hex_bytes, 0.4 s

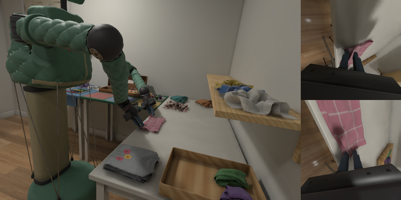R -25 407 916, 66 71 -25, 66 -71 -25, 14. L 45 406 1131, 36 68 -64, 76 -61 -23, 14. Base. Camera 1213, 2 25 97, 100 -8 0

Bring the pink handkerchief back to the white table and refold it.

7EE73D723800800800D5280F74B7298147FE86ED54800800800
